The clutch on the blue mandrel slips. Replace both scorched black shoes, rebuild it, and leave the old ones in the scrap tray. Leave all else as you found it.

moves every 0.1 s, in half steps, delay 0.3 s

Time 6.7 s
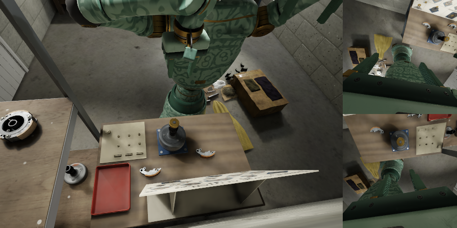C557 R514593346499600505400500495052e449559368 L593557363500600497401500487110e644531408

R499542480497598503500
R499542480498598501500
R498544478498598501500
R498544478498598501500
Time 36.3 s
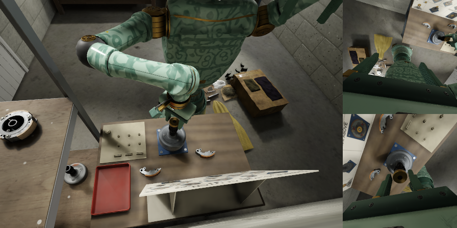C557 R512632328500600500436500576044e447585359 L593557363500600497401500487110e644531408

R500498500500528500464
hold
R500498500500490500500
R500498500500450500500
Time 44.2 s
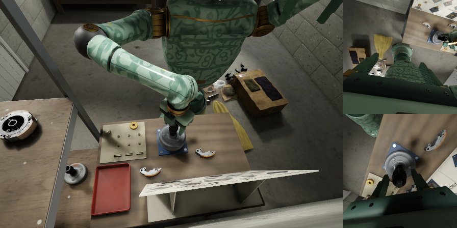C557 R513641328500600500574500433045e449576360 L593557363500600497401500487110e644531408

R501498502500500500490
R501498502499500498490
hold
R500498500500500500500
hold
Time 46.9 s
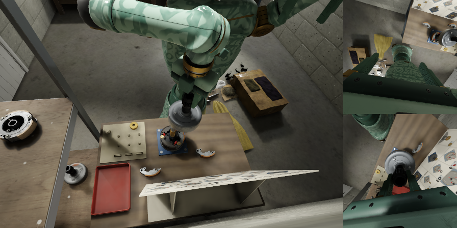C557 R527599329500600501579500438035e465554362 L593557363500600497401500487110e644531408

R549612527500486500500
R535618520500488500500
R523616515501490502500
R513604510501492502500
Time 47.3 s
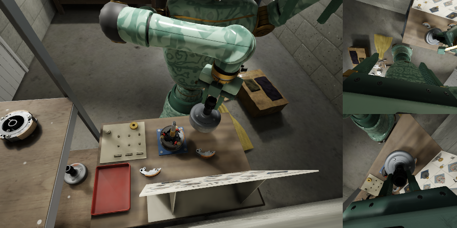C557 R544616336500600500586500449035e474563354 L593557363500600497401500487110e644531408

R505578506
R501552504
R500528503
R500518503500500500519
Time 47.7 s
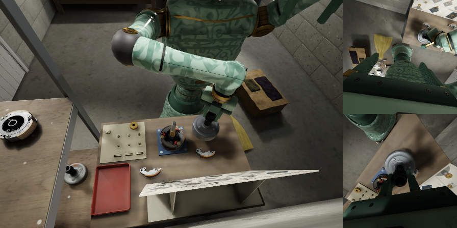C557 R548640338500600500589500455035e478576349 L593557363500600497401500487110e644531408

R500508503
hold
R498500501
hold
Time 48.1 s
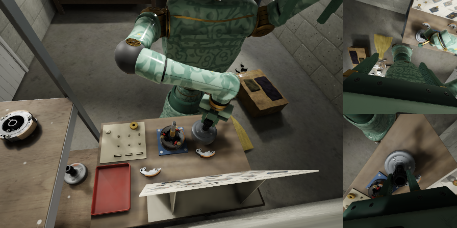C557 R548647338500600500589500455052e478579349 L593557363500600497401500487110e644531408

hold
hold
hold
hold
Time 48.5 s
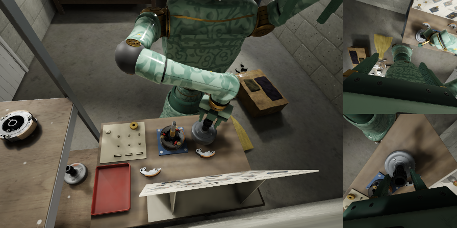C557 R548647338500600500589500455054e478579349 L593557363500600497401500487110e644531408

R498476501
R494452500497498500500
R472434498488488505500
R445440497476476509500
R414478491462464514500
R394524489453458516463
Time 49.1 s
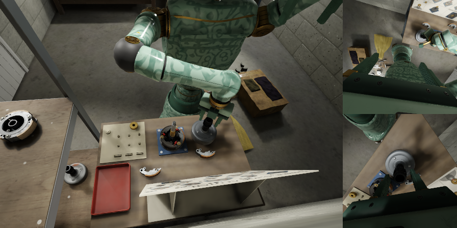C557 R547641338500600498590500456054e476573350 L593557363500600497401500487110e644531408

R400558493456460513500
R421570496465468508500
R446564498475478505500
R467546501484486503500
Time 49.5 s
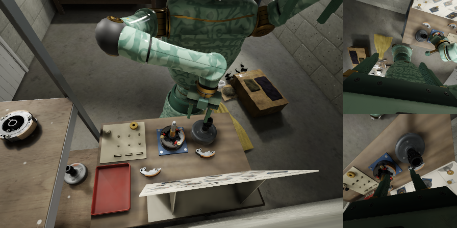C557 R529639336494595470598499480027e461568356 L593557363500600497401500487110e644531408

R481528503490492501500
R488518502
R494508500498498501500
hold
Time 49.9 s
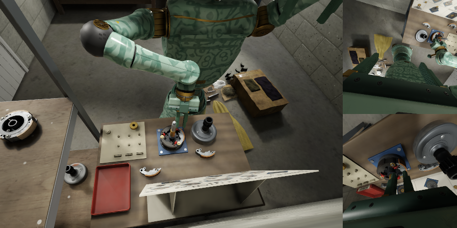C557 R519651335497589454600500494017e454573358 L593557363500600497401500487110e644531408

hold
hold
hold
R497508497500500497500
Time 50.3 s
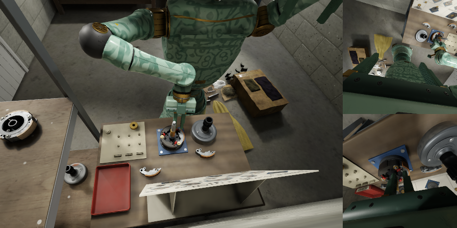C557 R518653335498588453600500496017e454573358 L593557363500600497401500487110e644531408

R496516493
R498516494
R499510498
R500504500
hold
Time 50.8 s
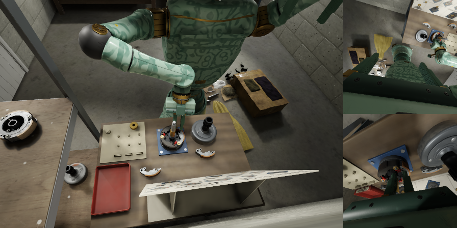C557 R517655334499588453600499496017e453575358 L593557363500600497401500487110e644531408

hold
R500500503500502500483
hold
R501500502500500500500
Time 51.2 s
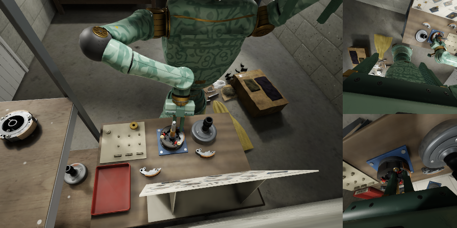C557 R517656333499588453600499496017e453576358 L593557363500600497401500487110e644531408

hold
hold
hold
R500484500
R497466503500502500500
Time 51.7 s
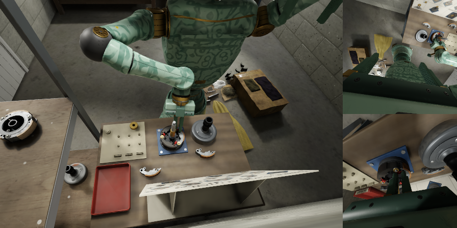C557 R517656334498588453600499495010e454576357 L593557363500600497401500487110e644531408

R491450511500512500500
R478442521500526500500
R453442521500552500500
R429446518500578500500
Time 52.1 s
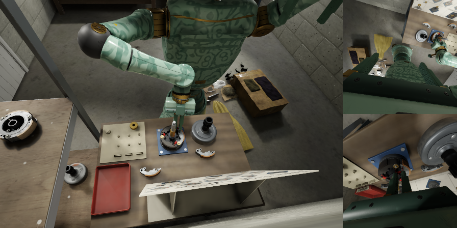C557 R517650334497588453600499492010e452572359 L593557363500600497401500487110e644531408

R418454511501594502500
R417464504500598503500
R419474497500600503500
R421482493500598503500
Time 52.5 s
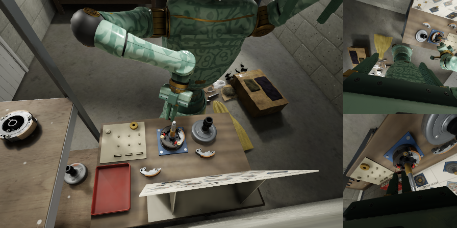C557 R504639338477589460585499447010e449566363 L593557363500600497401500487110e644531408

R424492488500598503500
R428502482500598503500
R428512474500600503500
R430518470500598503500
